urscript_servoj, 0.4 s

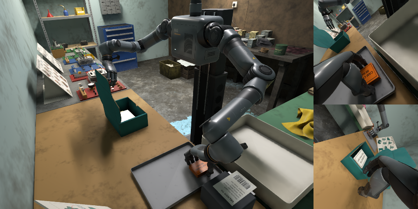R joints 22 57 -20 115 85 -69 -61, 545 -191 166, 34 2 -94, -6 100 0, 42, tips 17 17 124, 26 76 125, 6 76 125, -15 76 121. L joints 7 65 -9 72 104 -90 -104, 418 509 20, 0 -1 -100, 2 100 -1, 63, tips 17 -7 124, 27 -87 125, 6 -87 125, -16 -87 121. Torso joints 692. Base. Camera 797 857 597, -42 -76 -50, -86 50 -5
servoj([0.3873, 0.9932, -0.3543, 2.0132, 1.4757, -1.2108, -1.0654]) # right
rq_move(143) # right
set_thumb([0.017, 0.017, 0.124]) # right
set_index([0.026, 0.076, 0.125]) # right
set_middle([0.006, 0.076, 0.125]) # right
set_ring([-0.015, 0.076, 0.121]) # right
servoj([0.1244, 1.1357, -0.1637, 1.2642, 1.8084, -1.5671, -1.8184]) # left
rq_move(87) # left
set_thumb([0.017, -0.007, 0.124]) # left
set_index([0.027, -0.087, 0.125]) # left
set_middle([0.006, -0.087, 0.125]) # left
set_ring([-0.016, -0.087, 0.121]) # left
set_torso([0.692])
set_base([0.000, 0.000, 0.0000])

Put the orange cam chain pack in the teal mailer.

rq_move(144) # right
set_thumb([0.017, 0.018, 0.124]) # right
servoj([0.1259, 1.1345, -0.1640, 1.2614, 1.8091, -1.5681, -1.8201]) # left
rq_move(120) # left
set_thumb([0.017, -0.017, 0.124]) # left
set_index([0.027, -0.081, 0.125]) # left
set_middle([0.006, -0.084, 0.125]) # left
set_ring([-0.016, -0.080, 0.121]) # left
set_base([0.000, 0.000, -0.0004])
